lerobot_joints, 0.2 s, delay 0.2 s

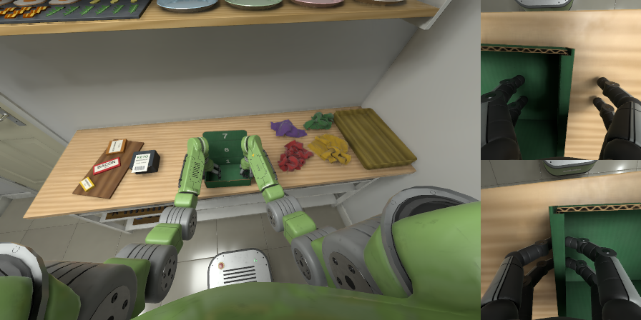R joints -10 8 29 58 140 118 65, 539 -117 876, 0 0 -100, 7 100 0, 8, tips 18 -12 145, 18 12 144, -18 12 144, -18 -11 145. L joints -10 16 18 63 139 120 56, 552 112 881, 0 0 -100, 5 100 0, 110, tips 18 63 147, 18 -63 147, -18 -63 147, -18 63 146. Torso joints 825. Base. Camera 105 -10 1660, 56 -7 -83, -13 -99 0
{"right_j1.pos": -10.2, "right_j2.pos": 8.3, "right_j3.pos": 29.3, "right_j4.pos": 58.3, "right_j5.pos": 140.3, "right_j6.pos": 117.5, "right_j7.pos": 65.0, "right_grip.pos": 6, "right_thumb_x.pos": 18.5, "right_thumb_y.pos": -11.8, "right_thumb_z.pos": 144.7, "right_index_x.pos": 18.4, "right_index_y.pos": 11.9, "right_index_z.pos": 144.3, "right_middle_x.pos": -18.4, "right_middle_y.pos": 12.0, "right_middle_z.pos": 143.9, "right_ring_x.pos": -18.4, "right_ring_y.pos": -10.9, "right_ring_z.pos": 144.6, "left_j1.pos": -10.3, "left_j2.pos": 16.0, "left_j3.pos": 18.0, "left_j4.pos": 63.3, "left_j5.pos": 138.9, "left_j6.pos": 120.3, "left_j7.pos": 56.5, "left_grip.pos": 87, "left_thumb_x.pos": 18.1, "left_thumb_y.pos": 62.7, "left_thumb_z.pos": 146.7, "left_index_x.pos": 18.4, "left_index_y.pos": -62.9, "left_index_z.pos": 146.8, "left_middle_x.pos": -18.4, "left_middle_y.pos": -62.9, "left_middle_z.pos": 146.7, "left_ring_x.pos": -18.4, "left_ring_y.pos": 62.8, "left_ring_z.pos": 146.4, "t1.pos": 825.2, "forward.pos": 0.0, "left.pos": 0.0, "turn_left.pos": 0.0}

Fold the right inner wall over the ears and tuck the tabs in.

{"right_j1.pos": -10.3, "right_j2.pos": 7.3, "right_j3.pos": 30.4, "right_j4.pos": 59.1, "right_j5.pos": 139.5, "right_j6.pos": 119.0, "right_j7.pos": 64.1, "right_grip.pos": 10, "right_thumb_x.pos": 18.5, "right_thumb_y.pos": -13.9, "right_thumb_z.pos": 144.4, "right_index_x.pos": 18.4, "right_index_y.pos": 13.4, "right_index_z.pos": 144.1, "right_middle_x.pos": -18.4, "right_middle_y.pos": 14.8, "right_middle_z.pos": 144.2, "right_ring_x.pos": -18.4, "right_ring_y.pos": -14.0, "right_ring_z.pos": 144.3, "left_j1.pos": -11.1, "left_j2.pos": 13.2, "left_j3.pos": 27.4, "left_j4.pos": 66.2, "left_j5.pos": 129.1, "left_j6.pos": 135.8, "left_j7.pos": 46.3, "left_grip.pos": 87, "left_thumb_x.pos": 18.2, "left_thumb_y.pos": 63.2, "left_thumb_z.pos": 146.7, "left_index_x.pos": 18.4, "left_index_y.pos": -62.7, "left_index_z.pos": 146.7, "left_middle_x.pos": -18.4, "left_middle_y.pos": -62.7, "left_middle_z.pos": 146.7, "left_ring_x.pos": -18.4, "left_ring_y.pos": 62.4, "left_ring_z.pos": 146.3, "t1.pos": 825.2, "forward.pos": 0.0, "left.pos": 0.0, "turn_left.pos": 0.0}
